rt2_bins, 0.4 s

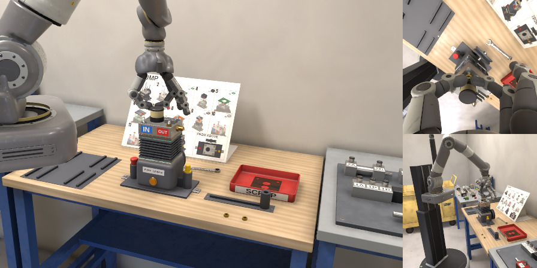R 445 264 1015, 0 0 -100, 100 -9 0, 5, tips 0 -18 158, 30 94 176, 0 11 160, -30 95 176. Base. Camera 46 -879 1354, 42 85 -33, 90 -43 4

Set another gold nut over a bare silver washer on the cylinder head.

0 128 127 126 130 129 130 255 128 128 128 128 128 128 128 128 128 128 128 128 128 128 128
